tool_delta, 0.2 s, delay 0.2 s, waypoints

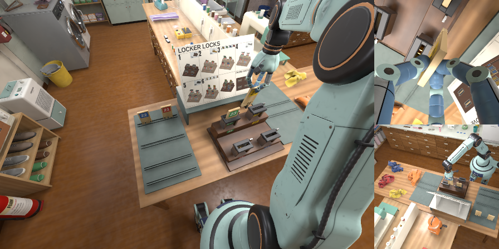R 297 414 478, 1 100 -9, -36 9 93, 5, tips 0 -18 149, 6 3 145, -6 3 145. Base. Camera 715, 0 83 56, 100 0 0

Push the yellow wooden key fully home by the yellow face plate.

R438483515501500499495t500510496i494495496m506494496 B500500500
